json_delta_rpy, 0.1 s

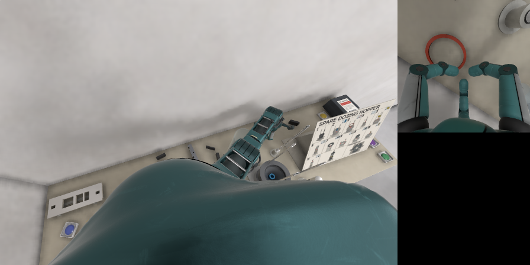R 347 -508 795, 0 0 -100, -28 96 0, 22, tips 0 -20 136, 17 10 136, -17 10 136. Base. Head -20 62. Camera 90 -22 1559, 44 -16 -88, -34 -94 0

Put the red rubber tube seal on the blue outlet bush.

{"arm": {"position": {"x": 0.1, "y": 0.1, "z": -2.5}}}
